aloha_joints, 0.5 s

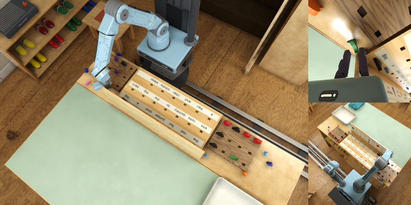R joints 14 33 13 107 -23 48 -67, 549 -41 51, 0 -1 -100, -86 51 0, 22. Torso joints 390. Base. Camera 868 611 1342, -28 -26 -93, -56 83 -6
[0.239, 0.576, 0.218, 1.864, -0.409, 0.838, -1.164, 0.31, 0.390, 0.000, 0.000, 0.000]

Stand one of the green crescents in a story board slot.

[0.266, 0.623, 0.263, 1.831, -0.462, 0.836, -1.327, 0.31, 0.390, 0.000, 0.000, 0.000]
